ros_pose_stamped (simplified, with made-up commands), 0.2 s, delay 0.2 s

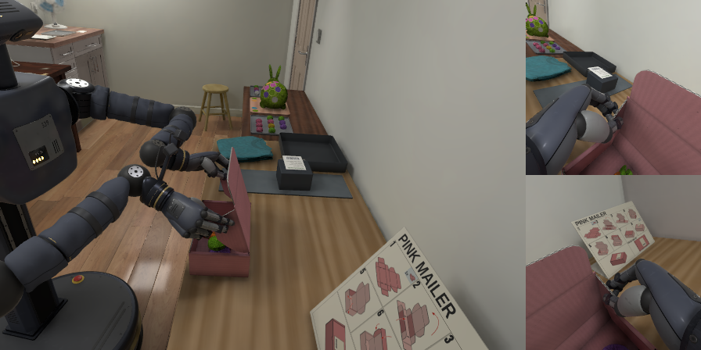R 637 -89 945, 67 44 -60, 63 -76 14, 0, tips 21 44 123, 29 61 128, 9 56 125, -11 43 56, -22 41 51. L 604 112 946, 81 -13 -57, -25 -96 -13, 0, tips 22 -46 121, 24 -64 126, 7 -58 124, -10 -43 56, -22 -42 51. Base. Camera 790 -673 1428, -10 86 -50, 98 17 8
right_pose: {position: {x: 0.6369, y: -0.0892, z: 0.9448}, orientation: {x: -0.830, y: -0.334, z: -0.437, w: 0.090}}
right_gripper: {position: 0.0000}
right_thumb: {thumb_x: 0.0212, thumb_y: 0.0438, thumb_z: 0.1233}
right_index: {index_x: 0.0286, index_y: 0.0615, index_z: 0.1284}
right_middle: {middle_x: 0.0092, middle_y: 0.0556, middle_z: 0.1254}
right_ring: {ring_x: -0.0105, ring_y: 0.0430, ring_z: 0.0563}
right_little: {little_x: -0.0220, little_y: 0.0414, little_z: 0.0512}
left_pose: {position: {x: 0.6035, y: 0.1120, z: 0.9457}, orientation: {x: -0.875, y: 0.141, z: -0.463, w: 0.001}}
left_gripper: {position: 0.0000}
left_thumb: {thumb_x: 0.0218, thumb_y: -0.0463, thumb_z: 0.1213}
left_index: {index_x: 0.0240, index_y: -0.0642, index_z: 0.1261}
left_middle: {middle_x: 0.0066, middle_y: -0.0576, middle_z: 0.1243}
left_ring: {ring_x: -0.0105, ring_y: -0.0429, ring_z: 0.0561}
left_little: {little_x: -0.0220, little_y: -0.0417, little_z: 0.0506}
base: {forward: 0.0000, left: 0.0000, turn_left: 0.000}

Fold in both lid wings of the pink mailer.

right_pose: {position: {x: 0.6121, y: -0.0814, z: 0.9187}, orientation: {x: -0.765, y: -0.344, z: -0.535, w: 0.103}}
right_thumb: {thumb_x: 0.0190, thumb_y: 0.0712, thumb_z: 0.1087}
right_index: {index_x: 0.0182, index_y: 0.0329, index_z: 0.1175}
right_middle: {middle_x: 0.0045, middle_y: 0.0395, middle_z: 0.1168}
right_ring: {ring_x: -0.0103, ring_y: 0.0428, ring_z: 0.0560}
right_little: {little_x: -0.0216, little_y: 0.0414, little_z: 0.0512}
left_pose: {position: {x: 0.5819, y: 0.0986, z: 0.9203}, orientation: {x: -0.819, y: 0.174, z: -0.547, w: 0.004}}
left_thumb: {thumb_x: 0.0192, thumb_y: -0.0655, thumb_z: 0.1110}
left_index: {index_x: 0.0212, index_y: -0.0448, index_z: 0.1196}
left_middle: {middle_x: 0.0056, middle_y: -0.0449, middle_z: 0.1182}
left_ring: {ring_x: -0.0107, ring_y: -0.0431, ring_z: 0.0561}
left_little: {little_x: -0.0217, little_y: -0.0417, little_z: 0.0505}
